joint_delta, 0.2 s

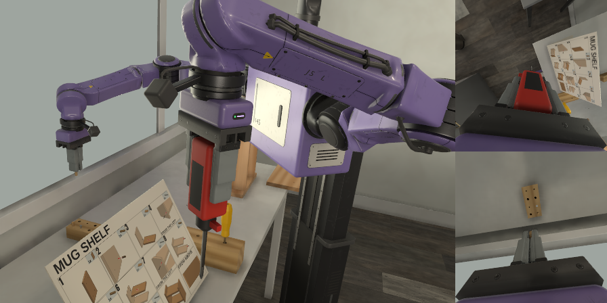R joints 94 34 72 63 73 92 -140, 631 -263 991, 1 0 -100, 65 76 1, 6. L joints 151 71 48 92 58 133 -17, 461 450 1242, 2 0 -100, 28 -96 1, 46. Torso joints 843. Base. Camera 620 883 1458, -37 -87 -34, -93 37 7

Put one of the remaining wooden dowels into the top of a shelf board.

R573504490509505577465494 L501500500500500501499490 B500500500
